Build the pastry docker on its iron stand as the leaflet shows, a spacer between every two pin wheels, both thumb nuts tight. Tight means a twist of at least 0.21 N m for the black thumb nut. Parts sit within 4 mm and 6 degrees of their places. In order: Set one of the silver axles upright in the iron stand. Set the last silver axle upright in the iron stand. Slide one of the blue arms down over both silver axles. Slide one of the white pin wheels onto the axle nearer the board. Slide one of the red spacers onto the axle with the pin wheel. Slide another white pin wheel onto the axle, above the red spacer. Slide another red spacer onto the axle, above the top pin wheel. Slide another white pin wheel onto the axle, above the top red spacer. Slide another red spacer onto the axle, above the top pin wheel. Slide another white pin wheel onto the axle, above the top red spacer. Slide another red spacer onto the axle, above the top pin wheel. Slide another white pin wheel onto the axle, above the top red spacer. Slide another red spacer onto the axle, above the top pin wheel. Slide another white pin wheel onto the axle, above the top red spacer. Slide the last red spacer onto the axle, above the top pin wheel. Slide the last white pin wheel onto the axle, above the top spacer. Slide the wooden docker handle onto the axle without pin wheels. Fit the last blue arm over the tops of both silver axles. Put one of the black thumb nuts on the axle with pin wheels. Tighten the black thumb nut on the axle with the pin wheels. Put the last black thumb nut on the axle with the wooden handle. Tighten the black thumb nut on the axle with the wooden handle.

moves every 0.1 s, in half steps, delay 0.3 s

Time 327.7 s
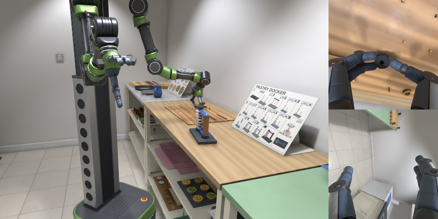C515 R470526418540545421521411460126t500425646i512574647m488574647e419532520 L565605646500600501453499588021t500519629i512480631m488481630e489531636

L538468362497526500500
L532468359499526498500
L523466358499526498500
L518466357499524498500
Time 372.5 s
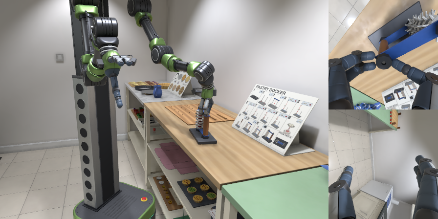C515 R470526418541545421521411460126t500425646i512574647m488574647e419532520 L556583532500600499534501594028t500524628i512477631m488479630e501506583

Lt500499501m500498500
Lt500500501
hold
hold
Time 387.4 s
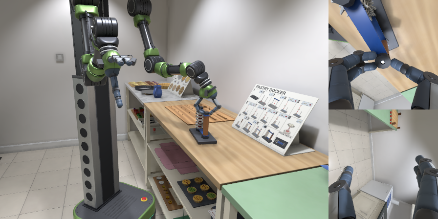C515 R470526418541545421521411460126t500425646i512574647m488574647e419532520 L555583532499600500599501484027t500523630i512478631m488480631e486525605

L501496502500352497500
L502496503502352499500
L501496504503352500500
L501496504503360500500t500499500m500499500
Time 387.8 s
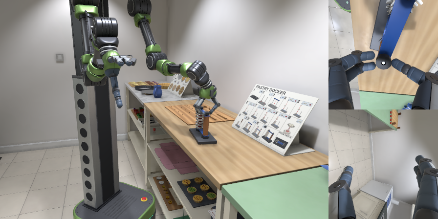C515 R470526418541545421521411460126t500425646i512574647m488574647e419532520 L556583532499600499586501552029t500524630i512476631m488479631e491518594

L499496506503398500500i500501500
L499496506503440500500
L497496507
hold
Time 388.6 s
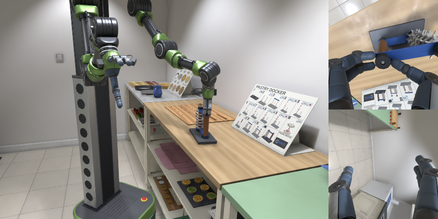C515 R470526418541545421521411460126t500425646i512574647m488574647e419532520 L556583532500600500517500599028t500523630i512477631m488478631e503504582

L498500504500630500500t500497500i500506500m500505500
L498498504499644498500i500501500m500501500
L496498505500650497500t500495497i500502498m500502498
L498498504500652497500t500492495i500504497m500504497
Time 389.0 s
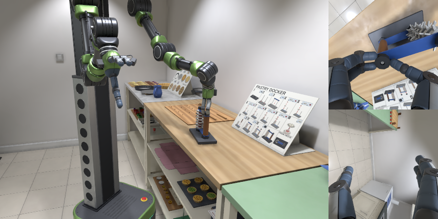C515 R470526418541545421521411460126t500425646i512574647m488574647e419532520 L556583532499600500550501587022t500521630i512481631m488481631e498510586

L499498506500652497500t500491495i500506497m500506497
L501498504499652498500
L501498504498650497500
L502496503496642498500
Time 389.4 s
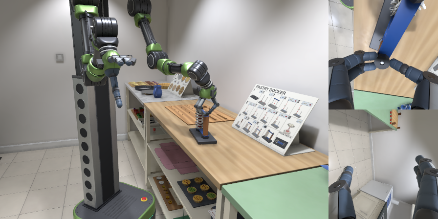C515 R470526418541545421521411460126t500425646i512574647m488574647e419532520 L555583532498600501597501523021t500519629i512481630m488481630e489521598

L502496503495604496500
L504496502495560496500
hold
hold
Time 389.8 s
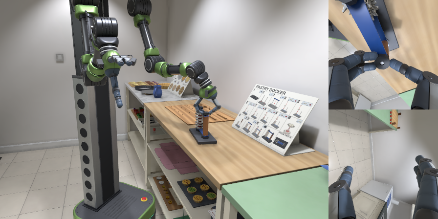C515 R470526418541545421521411460126t500425646i512574647m488574647e419532520 L556583532499600501586502449021t500519629i512481631m488481630e486526608

hold
hold
hold
L498498504500496500500t500496499i500503499m500504499
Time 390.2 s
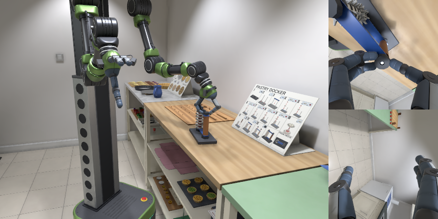C515 R470526418541545421521411460126t500425646i512574647m488574647e419532520 L556583532500600500580500440021t500519629i512481631m488481630e486527609

L498498504500484500500t500500499i500501500m500501500
L498498504500448500500t500501500i500498500m500498500
L497498502500408500500t500503500i500497500m500497500
L498498501500376500500
L500498500500360500500i500498500
L501498502500354497500
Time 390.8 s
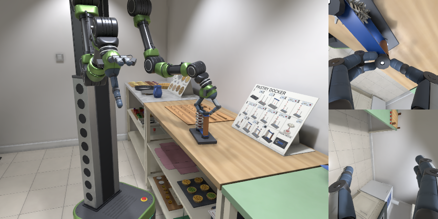C515 R470526418541545421521411460126t500425646i512574647m488574647e419532520 L556583532499600500591501459025t500522629i512480631m488479631e486526607

L501496502500352497500
L501496502502352499500
L501496502502352499500
L500496503503352500500
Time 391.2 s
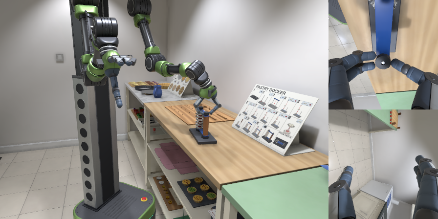C515 R470526418541545421521411460126t500425646i512574647m488574647e419532520 L555583532499600499597501524028t500523629i512478631m488478631e490521597

L501496504503360500500
L500496507503398500500
L500494507503440500500
hold
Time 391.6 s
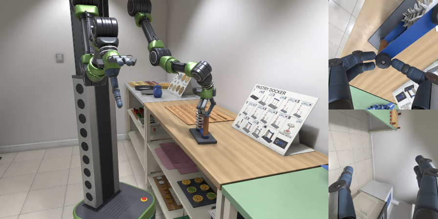C515 R470526418541545421521411460126t500425646i512574647m488574647e419532520 L556583532500600499542501591028t500523629i512478631m488478631e499509585

L498496504i500499500
hold
hold
hold
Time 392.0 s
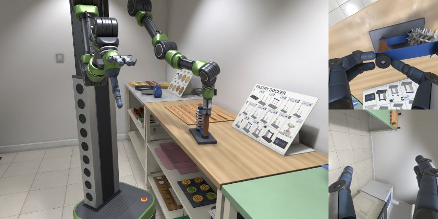C515 R470526418541545421521411460126t500425646i512574647m488574647e419532520 L556583532500600500517500599028t500523629i512478631m488478631e503504582

L498498501500546500500t500495500i500505500m500505500
L498498501499592498500
L498500504499630498500t500498500i500505500m500505500
L497498507499644498500t500501500i500505500m500501500
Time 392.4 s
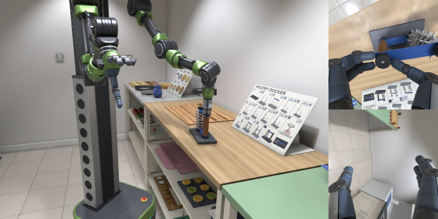C515 R470526418541545421521411460126t500425646i512574647m488574647e419532520 L556583532500600500520500598027t500522629i512478631m488479631e503504582

L497498507502650499500t500499500i500501500
L499498506500652497500t500495498i500502499m500503499
L501498504500652497500t500491496i500503497m500505497
L501498504499650498500t500490495i500506497m500507497
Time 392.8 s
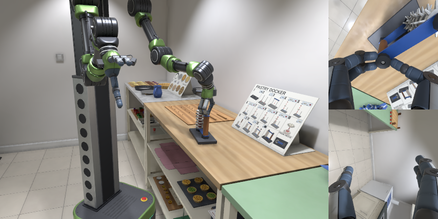C515 R470526418541545421521411460126t500425646i512574647m488574647e419532520 L556583532499600499580501560023t500522630i512483631m488482631e493517592

L501498504498650497500i500506497m500507497
L501496504496642498500
L502496503495604496500
L502496503495560496500
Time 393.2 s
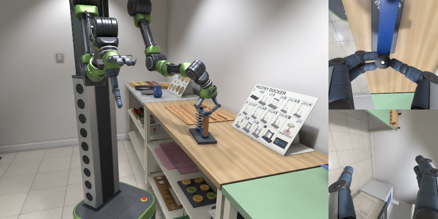C515 R470526418541545421521411460126t500425646i512574647m488574647e419532520 L556583532498600501598502482020t500520629i512482631m488482631e487525604

hold
hold
hold
L500498503500502500500
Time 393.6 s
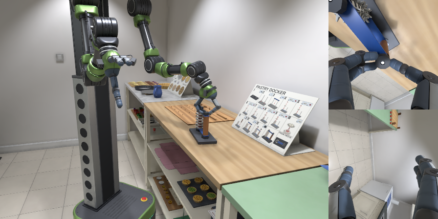C515 R470526418541545421521411460126t500425646i512574647m488574647e419532520 L556583532500600500581500442020t500520629i512482631m488482631e486527609

hold
hold
hold
L500498503500496500500t500495498i500504498m500505498
L500498503500484500500t500499500i500501500m500501500
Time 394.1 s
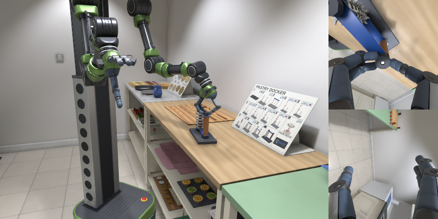C515 R470526418541545421521411460126t500425646i512574647m488574647e419532520 L556583532500600500580500440020t500520629i512482631m488482631e486527609

L498498504500448500500t500501500i500499500m500499500
L498500504500408500500t500502500i500497500m500497500
L498500504500376500500t500503500i500496500m500497500
L501498502500368497500
L501496502499400496500t500502499
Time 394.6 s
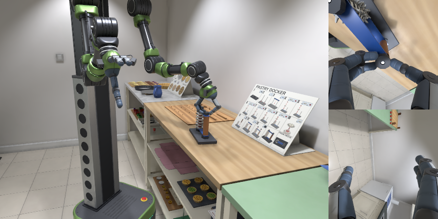C515 R470526418541545421521411460126t500425646i512574647m488574647e419532520 L556583532499600500588501452023t500521630i512482631m488480631e486526607

L503496500499440496500i500498500m500499500
Lt500500499
L500498503t500499500
Lt500500501
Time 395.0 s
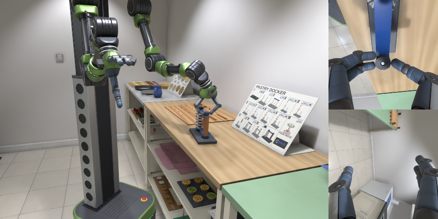C515 R470526418541545421521411460126t500425646i512574647m488574647e419532520 L556583532500600500599500513029t500524629i512478631m488478631e488523600

hold
L498498501500502500500t500495500i500505499m500506499
L498498501500504500500t500495500i500505500
L498498501500506500500t500495500i500505500m500506500
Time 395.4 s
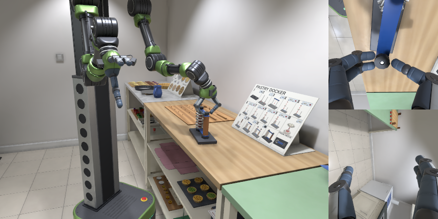C515 R470526418541545421521411460126t500425646i512574647m488574647e419532520 L556583532500600500598500520029t500524629i512477631m488477631e488522600

L500498503500506500500t500501500i500505500m500500499
L498500504500508500500i500505500
L500500503500512500500t500492496i500504498m500506497
L500500503500516500500t500485492i500507496m500511496
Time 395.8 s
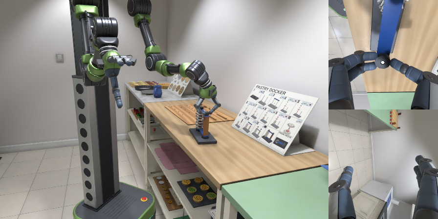C515 R470526418541545421521411460126t500425646i512574647m488574647e419532520 L556582532500600500598500518022t500521630i512482631m488481632e488522600

L500498503500518500500t500487493m500509497
L500498503500520500500t500488493i500508495m500510496
L500498503500520500500t500487492i500510494m500511495
L500498503500520500500t500485491i500511493m500513494
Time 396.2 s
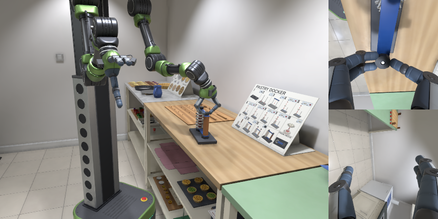C515 R470526418541545421521411460126t500425646i512574647m488574647e419532520 L556583532500600500599500512020t500520629i512483631m488481630e488523601

L500498503500520500500t500484491i500513493m500514494
L500498503499518498500t500483490m500515493
L500498503499514498500i500513492
L500498503499510498500
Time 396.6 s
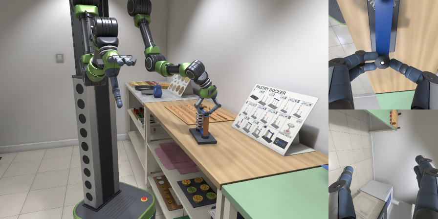C515 R470526418541545421521411460126t500425646i512574647m488574647e419532520 L556583532499600500600501500020t500519629i512482631m488481630e487524602

L500498503499508498500
L500498503502508499500
L500498503502508499500
L500498503502508499500
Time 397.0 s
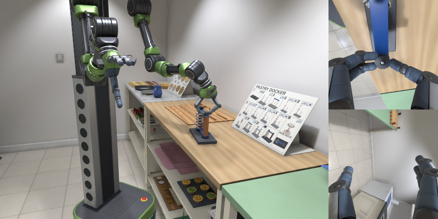C515 R470526418541545421521411460126t500425646i512574647m488574647e419532520 L556583532499600500600501494020t500519628i512482631m488481630e487524603

L500498503499508498500
L500498503499508498500
L500498503499508498500
L500498503499508498500
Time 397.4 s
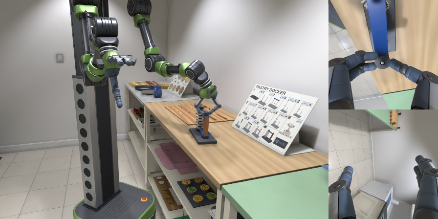C515 R470526418541545421521411460126t500425646i512574647m488574647e419532520 L556583532499600500600501491020t500519628i512482631m488481630e487524603

L500498503499508498500
L500498503502510499500
L500498503502514499500t500484491i500514492
L500498503502516499500
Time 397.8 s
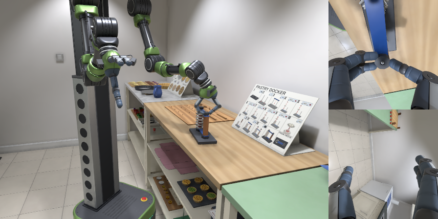C515 R470526418541545421521411460126t500425646i512574647m488574647e419532520 L556583532499600500599501487020t500519628i512482631m488481630e486525604

L500498503499520498500
L500498503499520498500
L501498504499520498500
L501498504499518498500
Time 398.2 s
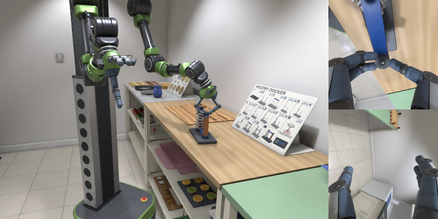C515 R470526418541545421521411460126t500425646i512574647m488574647e419532520 L556583532499600500598501481020t500519629i512482631m488481630e486525605

L501498504499514498500
L500498503499512498500
L500498503500510497500
L500498503500508500500
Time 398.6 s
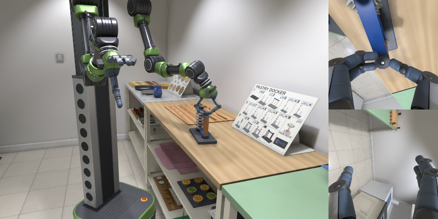C515 R470526418541545421521411460126t500425646i512574647m488574647e419532520 L556583532499600500596501471020t500519629i512482631m488481630e486526606

L500498503500508500500
L500498503500508500500
L500498503499508498500
L500498503500508497500
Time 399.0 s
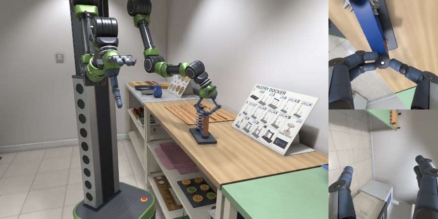C515 R470526418541545421521411460126t500425646i512574647m488574647e419532520 L556583532499600500594501467020t500519629i512482631m488481630e486526606

L500498503499508498500
L500498503499508498500
L500498503499510498500
L500498503500498500500
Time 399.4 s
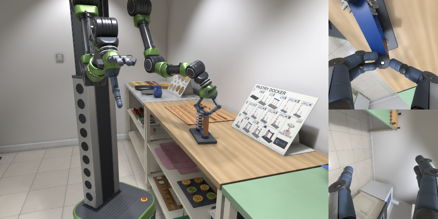C515 R470526418541545421521411460126t500425646i512574647m488574647e419532520 L556583532499600500593501464020t500519629i512482631m488481630e486526607

Lt500485492m500515492
hold
hold
hold
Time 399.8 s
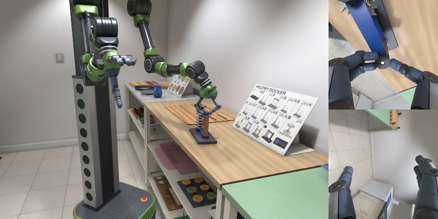C515 R470526418541545421521411460126t500425646i512574647m488574647e419532520 L556583532499600500593501463020t500519629i512482631m488481630e486526606

hold
Lt500488495i500511494m500512494
L500492503t500496498i500504498m500504498
L500474503t500501500i500499500m500499500
L495452504t500502500i500498500m500498500
L480424510t500503500i500497500m500497500
L459408522t500507500i500491500m500493500
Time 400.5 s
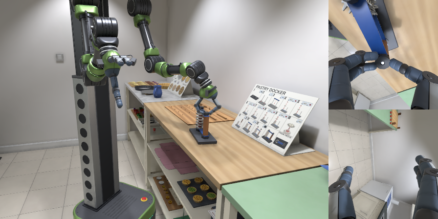C515 R470526418541545421521411460126t500425646i512574647m488574647e419532520 L556583532499600500593501464021t500520629i512482631m488481630e486526607

L436404534t500515505i500484504m500485505
L420406543t500515508i500484507m500486507
L411414547t500511507i500489507m500489507
L411422547
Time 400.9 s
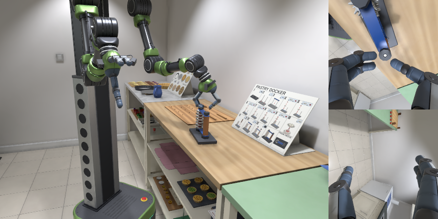C515 R470526418541545421521411460126t500425646i512574647m488574647e419532520 L553571533500600500593500464032t500525629i512476631m488476631e483528609

L423444540i500498501
L441468530
L464486521
hold
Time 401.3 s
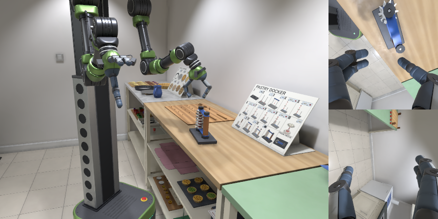C515 R470526418541545421521411460126t500425646i512574647m488574647e419532520 L539558540500600499593500464059t500539637i512462639m488462639e476531615

hold
hold
hold
hold
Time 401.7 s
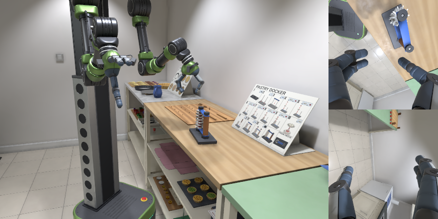C515 R470526418541545421521411460126t500425646i512574647m488574647e419532520 L533555543499600500593500464060t500539637i512462639m488462639e474532617

hold
L500500503
hold
hold
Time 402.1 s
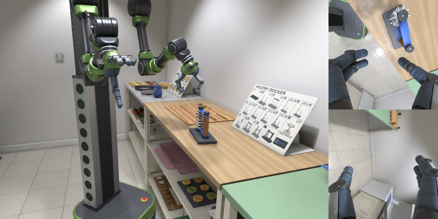C515 R470526418541545421521411460126t500425646i512574647m488574647e419532520 L533555543499600500593501464060t500539637i512462639m488462639e474532617

L500500503
hold
hold
hold
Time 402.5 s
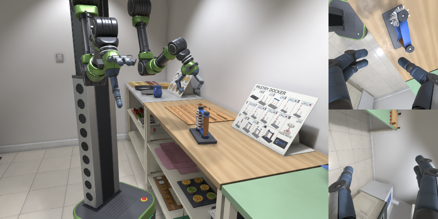C515 R470526418541545421521411460126t500425646i512574647m488574647e419532520 L533555543499600500593501464060t500539637i512462639m488462639e474532617

done
